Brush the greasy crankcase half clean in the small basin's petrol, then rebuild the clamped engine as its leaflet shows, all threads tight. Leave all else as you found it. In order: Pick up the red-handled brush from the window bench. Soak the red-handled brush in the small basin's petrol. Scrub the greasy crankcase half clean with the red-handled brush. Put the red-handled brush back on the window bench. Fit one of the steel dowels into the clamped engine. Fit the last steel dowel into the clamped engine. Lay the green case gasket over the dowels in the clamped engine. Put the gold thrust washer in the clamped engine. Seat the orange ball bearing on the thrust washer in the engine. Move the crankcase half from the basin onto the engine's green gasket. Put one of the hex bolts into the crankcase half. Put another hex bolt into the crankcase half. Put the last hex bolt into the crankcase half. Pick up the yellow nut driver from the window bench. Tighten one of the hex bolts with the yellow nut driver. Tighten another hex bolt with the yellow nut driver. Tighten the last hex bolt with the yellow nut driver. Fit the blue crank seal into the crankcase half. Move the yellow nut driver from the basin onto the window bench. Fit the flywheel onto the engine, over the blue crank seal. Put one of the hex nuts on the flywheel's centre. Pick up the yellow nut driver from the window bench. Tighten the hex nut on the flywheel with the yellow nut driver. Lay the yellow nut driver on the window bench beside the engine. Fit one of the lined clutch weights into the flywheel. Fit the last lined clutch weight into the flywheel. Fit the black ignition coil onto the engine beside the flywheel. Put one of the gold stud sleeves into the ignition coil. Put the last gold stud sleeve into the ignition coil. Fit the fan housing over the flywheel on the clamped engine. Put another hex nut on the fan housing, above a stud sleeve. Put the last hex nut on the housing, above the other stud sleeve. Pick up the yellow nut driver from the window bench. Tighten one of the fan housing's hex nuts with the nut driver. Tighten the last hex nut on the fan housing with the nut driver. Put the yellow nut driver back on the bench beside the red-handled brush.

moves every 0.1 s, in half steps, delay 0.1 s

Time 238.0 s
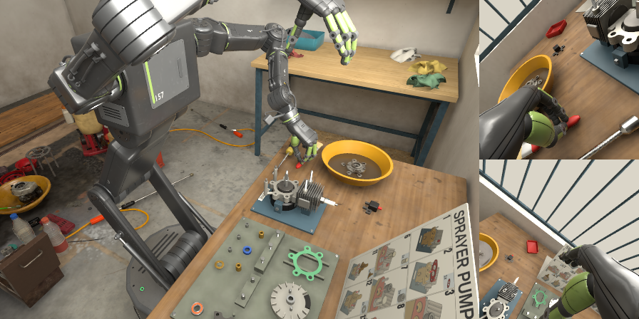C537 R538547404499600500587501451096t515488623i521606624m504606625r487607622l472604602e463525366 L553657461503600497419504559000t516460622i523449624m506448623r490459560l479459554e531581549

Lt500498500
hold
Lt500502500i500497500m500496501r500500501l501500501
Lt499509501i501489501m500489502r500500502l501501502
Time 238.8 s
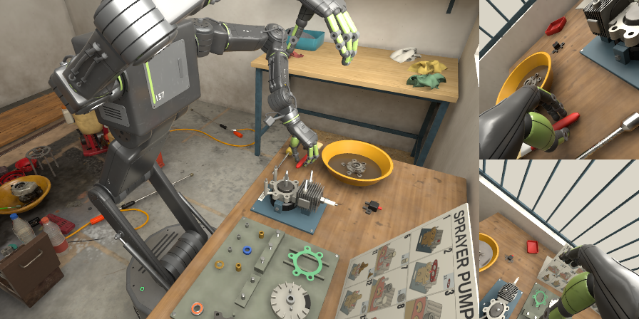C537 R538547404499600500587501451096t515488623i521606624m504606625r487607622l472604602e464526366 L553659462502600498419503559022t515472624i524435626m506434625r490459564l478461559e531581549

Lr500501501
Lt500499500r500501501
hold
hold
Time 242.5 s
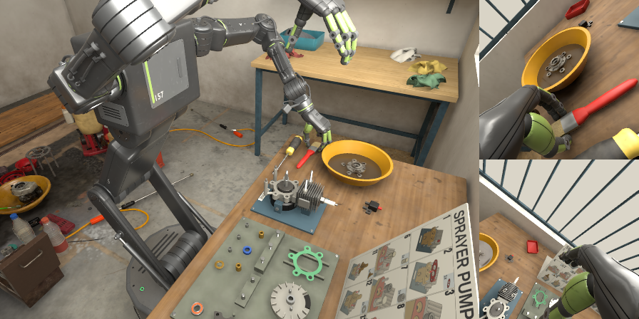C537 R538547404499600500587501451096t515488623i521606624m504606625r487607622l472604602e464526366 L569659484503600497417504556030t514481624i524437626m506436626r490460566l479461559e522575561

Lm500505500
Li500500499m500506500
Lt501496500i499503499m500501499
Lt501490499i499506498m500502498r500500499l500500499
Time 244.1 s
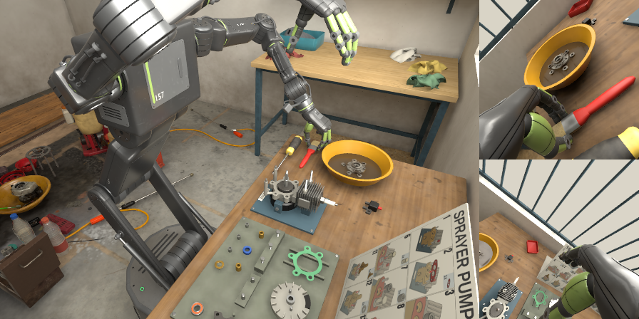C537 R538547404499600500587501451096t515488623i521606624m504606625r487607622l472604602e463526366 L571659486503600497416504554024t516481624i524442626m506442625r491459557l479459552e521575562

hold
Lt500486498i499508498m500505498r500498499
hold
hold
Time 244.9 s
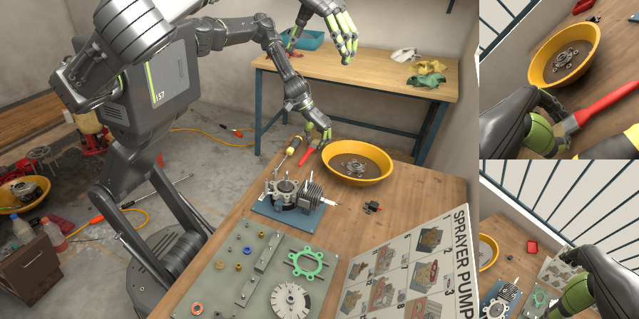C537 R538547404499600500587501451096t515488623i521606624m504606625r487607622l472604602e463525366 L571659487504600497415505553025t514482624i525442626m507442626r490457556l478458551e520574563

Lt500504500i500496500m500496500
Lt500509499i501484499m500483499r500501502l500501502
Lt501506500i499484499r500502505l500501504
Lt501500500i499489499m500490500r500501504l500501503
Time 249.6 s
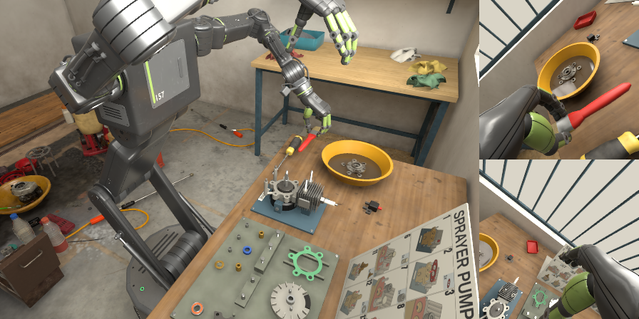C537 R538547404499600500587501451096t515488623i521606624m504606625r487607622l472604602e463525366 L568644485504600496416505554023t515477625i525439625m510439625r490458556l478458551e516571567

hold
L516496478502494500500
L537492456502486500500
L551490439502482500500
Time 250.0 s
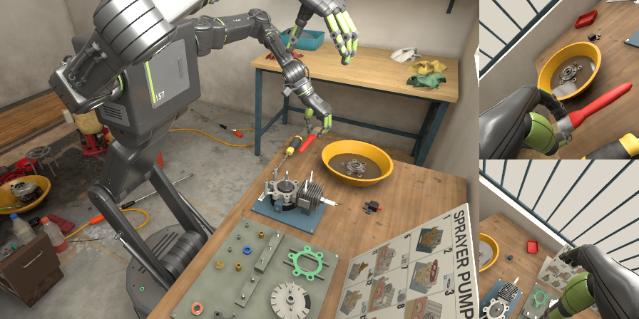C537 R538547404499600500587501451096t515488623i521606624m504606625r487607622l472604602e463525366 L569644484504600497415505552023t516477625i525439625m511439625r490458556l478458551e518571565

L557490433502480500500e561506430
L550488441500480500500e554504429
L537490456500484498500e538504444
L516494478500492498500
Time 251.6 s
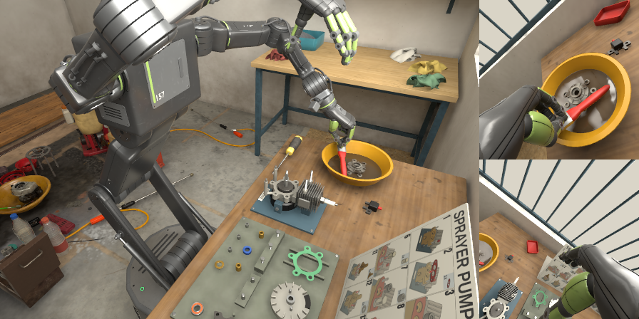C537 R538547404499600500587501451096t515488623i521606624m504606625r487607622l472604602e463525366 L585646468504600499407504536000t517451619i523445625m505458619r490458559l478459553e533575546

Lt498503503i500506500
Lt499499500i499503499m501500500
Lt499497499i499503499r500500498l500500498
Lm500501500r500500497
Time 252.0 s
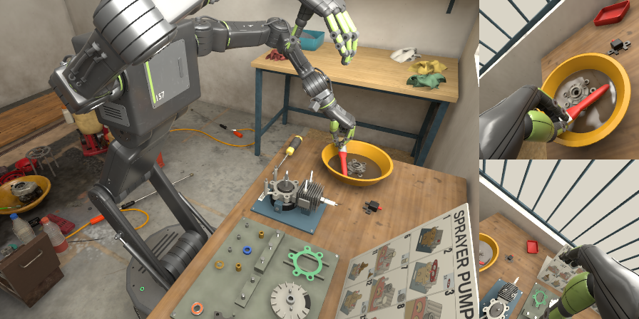C537 R538547404499600500587501451096t515488623i521606624m504606625r487607622l472604602e463525366 L584646468504600499407504536000t516457624i524447626m506451625r490460566l479461560e533575546

Li500503499r500500497l500500497
L498492500r500500497
L498486500r500499498l501499498
L498486500
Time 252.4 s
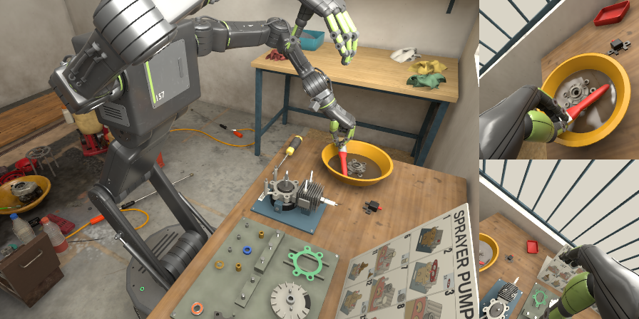C537 R538547404499600500587501451096t515488623i521606624m504606625r487607622l472604602e463525366 L584646468504600499407504536000t517457624i524447625m506451625r490460562l478461557e533575546

Lr500499499
Ll500500499
hold
hold
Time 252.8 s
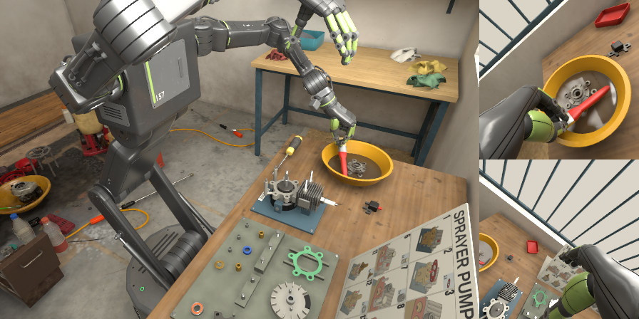C537 R538547404499600500587501451096t515488623i521606624m504606625r487607622l472604602e463525366 L584644468504600499407504536000t517457624i524447625m506451625r490459561l479460555e533574547

L498498496509492495500t499503500i500497500m500495500r500500501l500500501
L501496490519482490500t498514501i502487501m501484501r500501503l500500502
L501496486523480490500t498523501i502479501m500476502r500502504l500500503
L505496486525480491500t499520500i500482500m500480500
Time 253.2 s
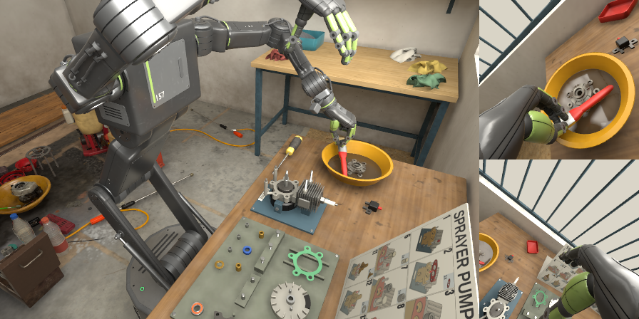C537 R538547404499600500587501451096t515488623i521606624m504606625r487607622l472604602e463525366 L585644467507600506405505530003t516462624i524443626m506445625r490459562l479460556e535575543

L505496488525478491500i498490499r500500502l500500502
L503496488525480493500
L501496492517488496500r500499501l500501501
hold
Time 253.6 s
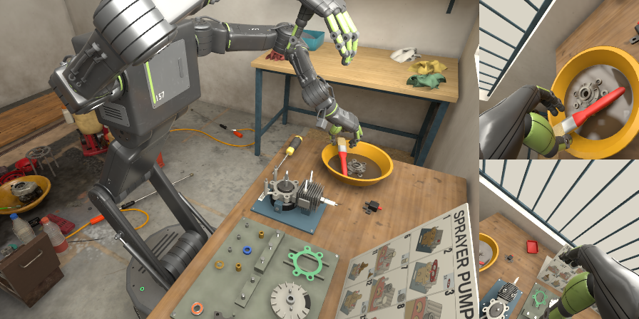C537 R538547404499600500587501451096t515488623i521606624m504606625r487607622l472604602e463525366 L587644466511597523402507517040t515481624i524425626m506425625r490460565l478460558e541576530

hold
hold
L496508498500500496500
L496518498501500494500
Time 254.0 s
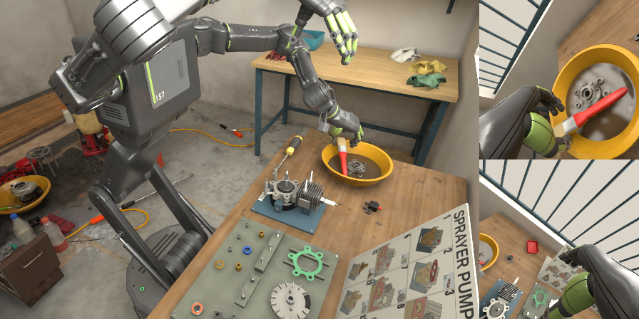C537 R538547404499600500587501451096t515488623i521606624m504606625r487607622l472604602e463525366 L587644465511595528401507514042t515482624i524425625m506425625r490460566l478461559e541576528

L498520500
L500516504
L499516506e500502498
L499514506
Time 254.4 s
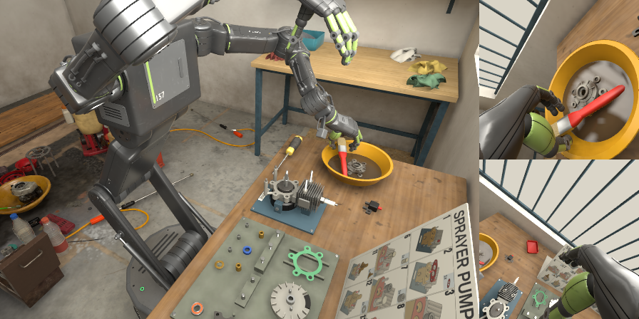C537 R538547404499600500587501451096t515488623i521606624m504606625r487607622l472604602e463525366 L587648466513595528401509514042t515482624i524425625m506425625r490460566l478461559e541579527

L498506502
hold
hold
Lt500495500i500505500m500505500
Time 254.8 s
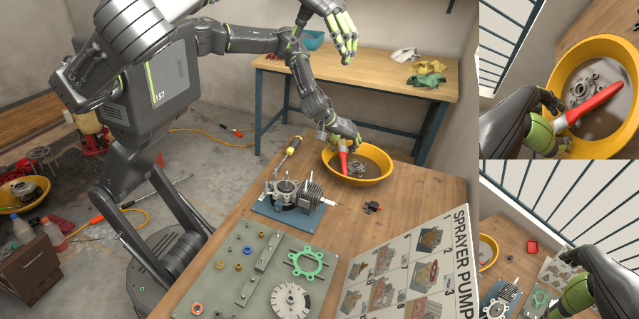C537 R538547404499600500587501451096t515488623i521606624m504606625r487607622l472604602e463525366 L587650466513595528401509514042t515482624i524425625m506425625r490460566l478461559e541579527

hold
Lt500495500i500505500m500505500
Lt500496500i500505500m500505500
Lt500496500i500505500m500505500
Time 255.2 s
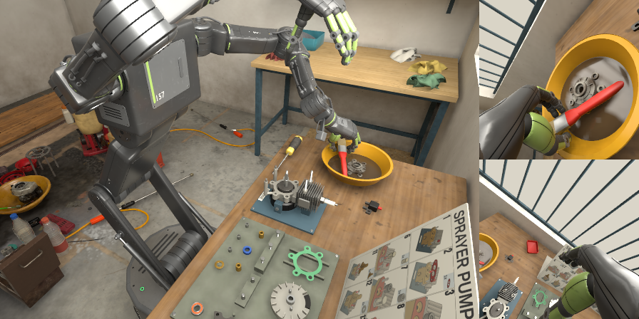C537 R538547404499600500587501451096t515488623i521606624m504606625r487607622l472604602e463525366 L587650466513595528401509514032t515477624i524430625m506430625r490460566l478461559e541579527

Lt500496500i500505500m500505500
Lt501493499i500503499m500503499
Lt502477493i499511497m500509496r500500498l501500498
Lt504462484i497518493m499516492r500500497
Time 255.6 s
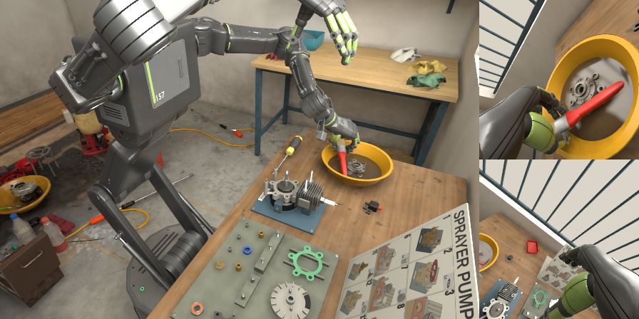C537 R538547404499600500587501451096t515488623i521606624m504606625r487607622l472604602e463525366 L587650466513595528401509514027t515475625i524434626m506434625r490460566l478461559e541579527

Lt505459481i497520492m499519491l501499497
Lt505459481i497522492m499520491r500500497
Lr500500497l500500498
Lr500500497l500500498
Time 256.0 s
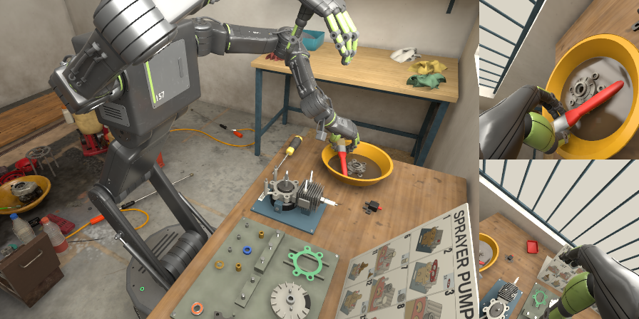C537 R538547404499600500587501451096t515488623i521606624m504606625r487607622l472604602e463525366 L587650466513595528401509514023t515472624i523434625m507434625r490460562l479460556e541579527

Lr500500497l500500498
hold
Lt504468488i498517495m499516494l500500499
Lt501489497i499506498m499506498r500500501
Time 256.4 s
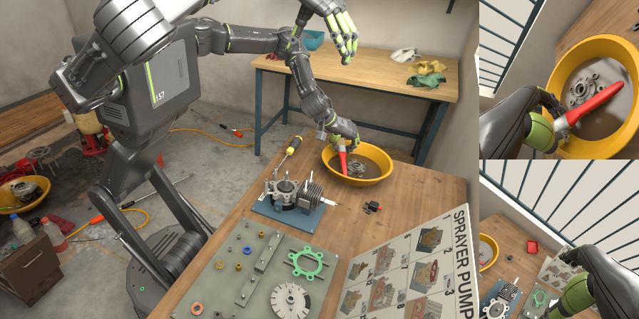C537 R538547404499600500587501451096t515488623i521606624m504606625r487607622l472604602e463525366 L587650466513595528401509514023t515472624i524434625m507434625r491460559l479460554e541579527

Lt500501500i500499500m500499500l500500501
Lt500503500i500497500m500497500
Lt500504500i500495500m500495500
hold
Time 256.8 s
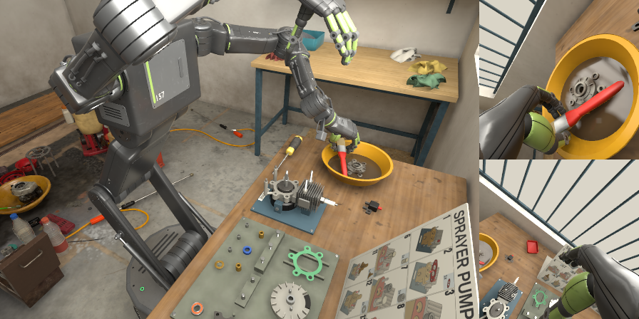C537 R538547404499600500587501451096t515488623i521606624m504606625r487607622l472604602e463525366 L587650466513595528401509514028t515475624i524432625m507432625r491460560l478460554e541579527

Lt500503500i500499500m500499500r500500501l500500501
Lt500501500r500500503l501501502
Lr500500504l500501504
Lt500499500
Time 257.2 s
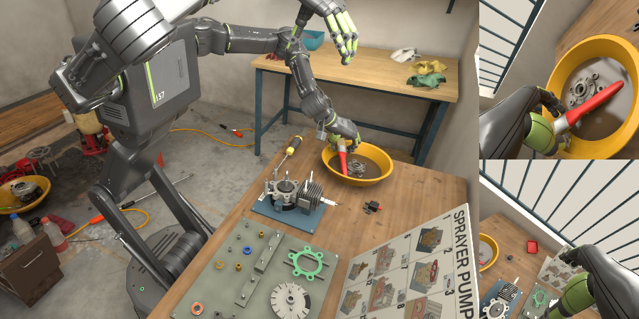C537 R538547404499600500587501451096t515488623i521606624m504606625r487607622l472604602e463525366 L587650466513595528401509514034t515478624i524429625m507429625r491460561l479460555e541579527

Lm499500500r500500502l500500502
L498500500r499500502l500500501
hold
L498502500r500500501
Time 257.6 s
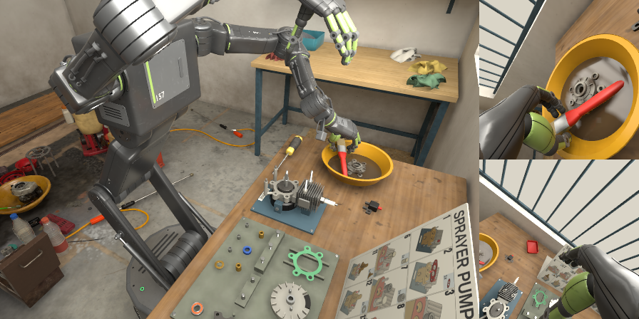C537 R538547404499600500587501451096t515488623i521606624m504606625r487607622l472604602e463525366 L587651466513595528401509514033t515478624i524429625m506429625r490460565l478461559e541579527

Ll501500501
hold
L496498500
hold
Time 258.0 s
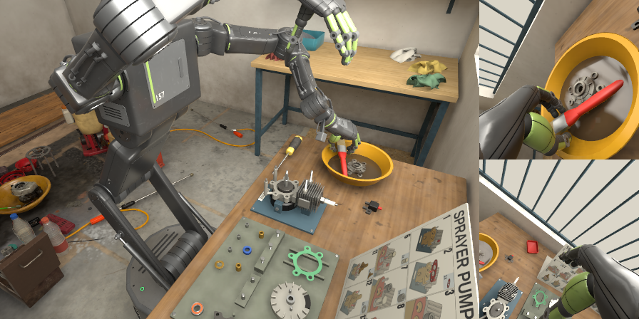C537 R538547404499600500587501451096t515488623i521606624m504606625r487607622l472604602e463525366 L587651466513595528401509514033t515478624i524429625m506429625r490460566l479461560e541579527

hold
Lt500495500i500505500m500505500
hold
Lt500495500i500505500m500505500
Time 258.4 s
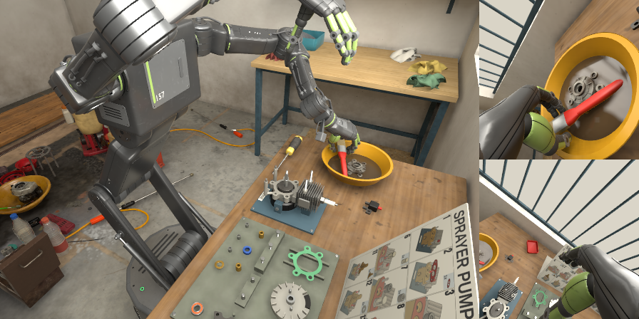C537 R538547404499600500587501451096t515488623i521606624m504606625r487607622l472604602e463525366 L587651466513595528401509514031t515476624i524431625m506431625r490460566l479461560e541579527

Lt501493498i499504499m500503499
Lt502477493i498511497m500509496r500499498l500500498
Lt504466485i498517494m499515493r500500497l500500497
L498496500t504467483i498518493m499517492
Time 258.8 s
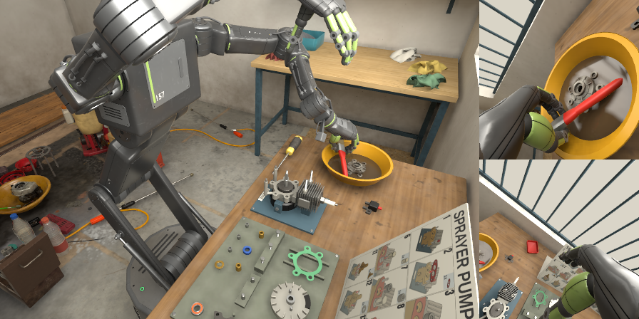C537 R538547404499600500587501451096t515488623i521606624m504606625r487607622l472604602e463525366 L587651466513595528401509514013t516465622i523438624m506437624r490460565l479461559e541579527

Lt502480490i498515494m500512495r500500497l501500497
Lt502487494i497516493r500500497
Lt502486493i497518492m500507497r500500497l501499498
Lt502484492i498519492m499508497r500500497l500500498
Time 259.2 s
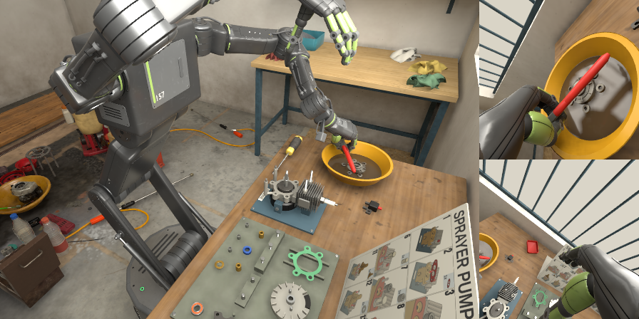C537 R538547404499600500587501451096t515488623i521606624m504606625r487607622l472604602e463525366 L587651467513595528401509514000t517449617i522444623m506450619r490460561l479461555e541579527

Lt502483491i499520491m499508497l500500498
L498494504i501519492m499508496r499499497l500500498
L497492508t503479488m499508496l500499498
L497490508i501519492
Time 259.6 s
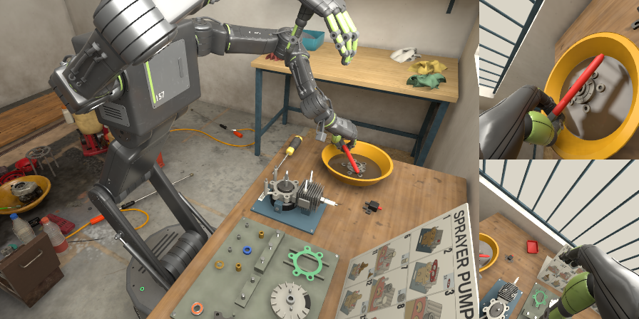C537 R538547404499600500587501451096t515488623i521606624m504606625r487607622l472604602e463525366 L587651467513595528401509514000t516450618i519444624m505452620r490460558l479460553e541579528

L497490508t503480489i499520491m500507496r500499499l500499499
Li496521491m500507497r500498499l500499499
Lt502481489i495521490
Lt503479487i498522490m499504499l500499500
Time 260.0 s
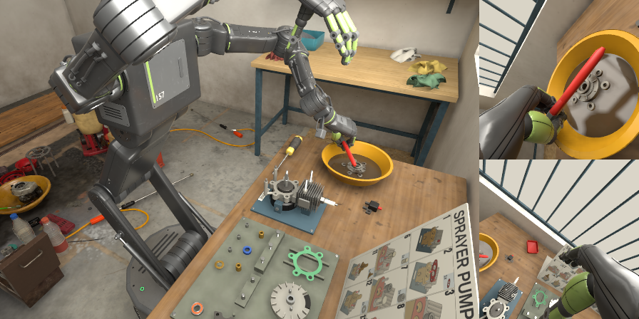C537 R538547404499600500587501451096t515488623i521606624m504606625r487607622l472604602e463525366 L587650469513595528401509514000t517448618i521444625m506457617r490458556l478459551e540578530

Lt503478487
Lt502483491i497516493m499503499
Lt500494497i499505498m499501499
Lt499501500i499499500m500499500l500501500
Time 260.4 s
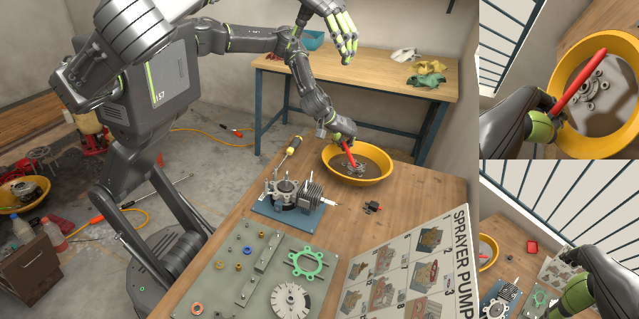C537 R538547404499600500587501451096t515488623i521606624m504606625r487607622l472604602e463525366 L587650469513595528401509514000t518448619i524445625m506457618r490457556l478458551e540578529

Lt500504500i499497500m500497500
Lt500506500i499496499m501495500
Lt498523505i500488500m502481504r500502503l501502502
Lt497531506m502476506r500502506l501502505
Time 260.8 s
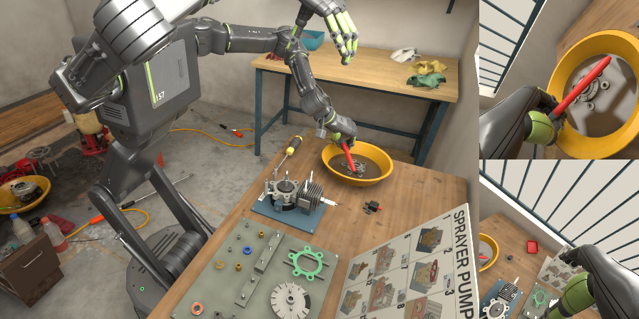C537 R538547404499600500587501451096t515488623i521606624m504606625r487607622l472604602e463525366 L587650469513595528401509514000t518450618i523440625m506455617r490457556l478459551e540578529

Lt497524505m502479506r500502506l501501505
Lt499509502m499490504r500500502
Lr500500502
Lr500499503l500500502
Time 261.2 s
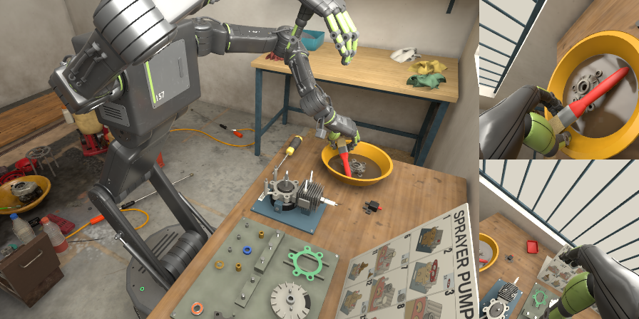C537 R538547404499600500587501451096t515488623i521606624m504606625r487607622l472604602e463525366 L587650468513595528401509514032t515477624i523430626m508430625r490459562l478461556e540578529

Lr500500502
Lr500500502l500500502
Lt499502500
Lr500500502l501500501
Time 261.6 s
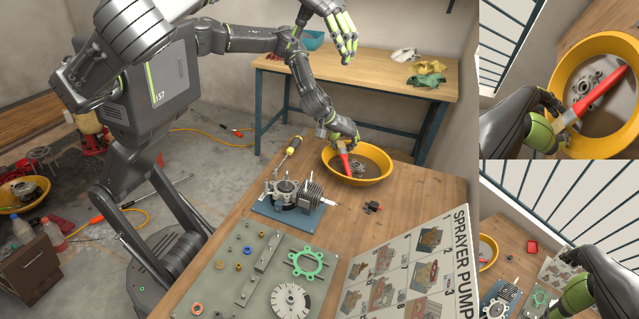C537 R538547404499600500587501451096t515488623i521606624m504606625r487607622l472604602e463525366 L587650468513595528401509514032t516476624i523429626m506429626r490459564l478461558e540578529

Lr500501501
hold
hold
hold
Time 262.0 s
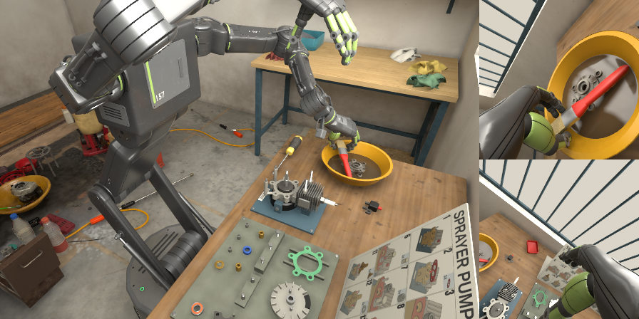C537 R538547404499600500587501451096t515488623i521606624m504606625r487607622l472604602e463525366 L587650468513595528401509514032t515477624i523429626m506429626r490460566l479461559e540578529

hold
hold
Lt498503501
hold
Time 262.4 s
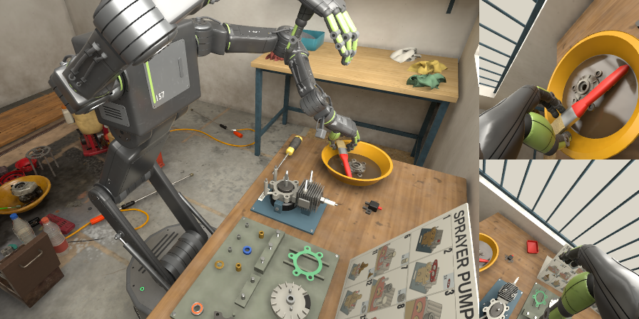C537 R538547404499600500587501451096t515488623i521606624m504606625r487607622l472604602e463525366 L587650468513595528401509514032t515477624i523429626m506429626r490460566l479461559e540578529

hold
Lt499503500
hold
hold
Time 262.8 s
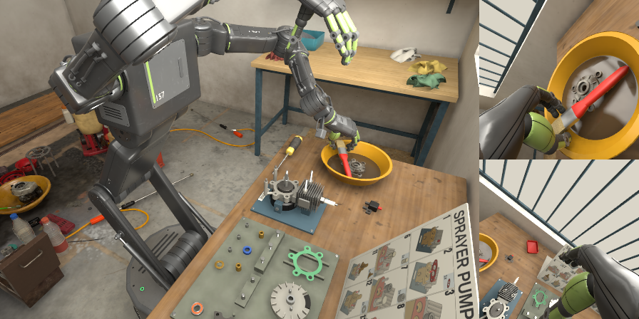C537 R538547404499600500587501451096t515488623i521606624m504606625r487607622l472604602e463525366 L587650468513595528401509514033t515477625i523429626m506429626r490460566l479461559e540578529

L497498494496498500500t499506500i500497500m500497500
L495498489492494499500
L495498485492492499500
L497498486492494501500
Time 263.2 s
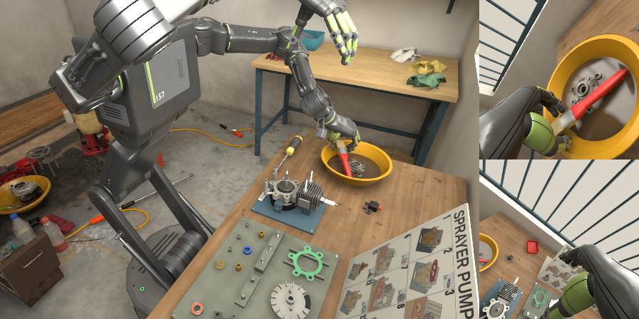C537 R538547404499600500587501451096t515488623i521606624m504606625r487607622l472604602e463525366 L587650467513596526401510512039t514481625i523427626m506427626r490460566l479461559e540579529

L497500486492494501500t501499500
L497498486492494499500t501497500
L497498492494496499500
L498498498498498500500
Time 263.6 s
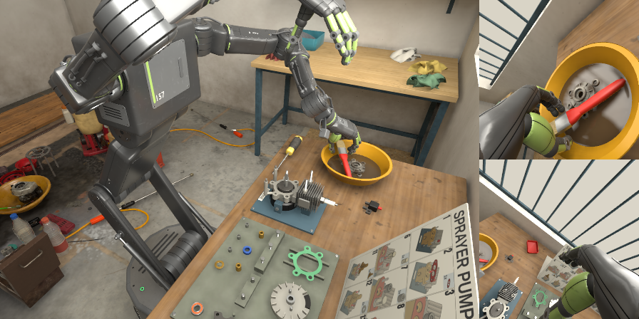C537 R538547404499600500587501451096t515488623i521606624m504606625r487607622l472604602e463525366 L587650464511597520401510506040t514482625i523426626m506426626r490460566l479461559e541580528

hold
hold
L498496498502500504500
L498494498501498508500
